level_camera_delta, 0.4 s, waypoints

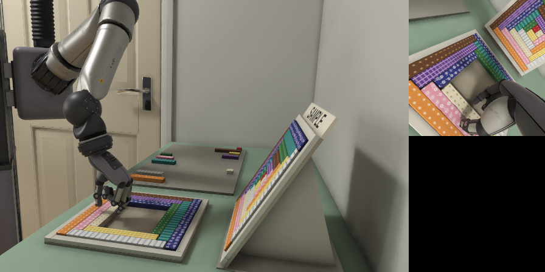R -185 270 613, -28 96 5, 94 28 -21, 18, tips 12 18 104, 13 60 105, 5 36 62, -8 34 56. Base. Camera 302, 1 19 98, 100 -3 0

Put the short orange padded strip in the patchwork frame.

R511482566505450491501t500500500i500500501m500500500r500500499 B500500500
